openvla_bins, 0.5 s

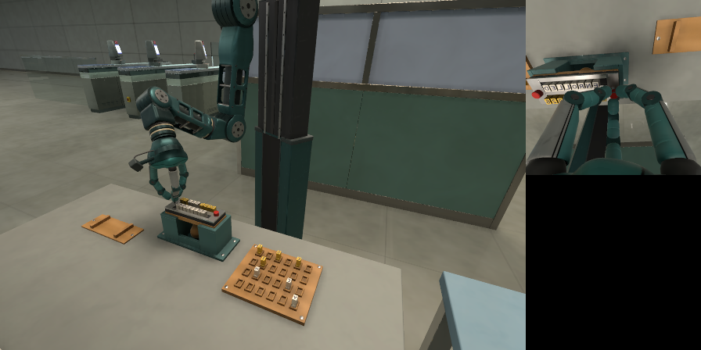R -243 52 701, -1 90 43, -52 -38 76, 10, tips 0 -12 152, 12 7 153, -13 8 153. Base. Camera 486, 2 -90 -43

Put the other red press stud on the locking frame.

129 133 129 128 128 128 0 128 128 128 128 128 128 128 128 128 128 128 128
